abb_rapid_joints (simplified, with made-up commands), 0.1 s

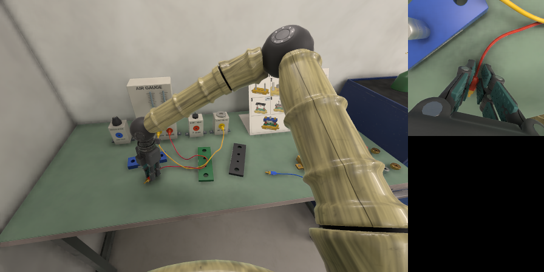R joints 115 9 56 106 -68 -55 -56, 620 143 27, -4 4 -100, -67 -75 0, 14. Torso joints 666. Base. Camera 135 -11 622, 76 -10 -64, -14 -99 0
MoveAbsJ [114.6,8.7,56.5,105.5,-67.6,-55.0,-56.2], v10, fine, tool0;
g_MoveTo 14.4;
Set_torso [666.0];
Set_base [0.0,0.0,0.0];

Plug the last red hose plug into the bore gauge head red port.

MoveAbsJ [117.0,10.3,57.1,105.9,-65.2,-56.4,-53.3], v200, fine, tool0;
g_MoveTo 7.7;
Set_torso [663.9];
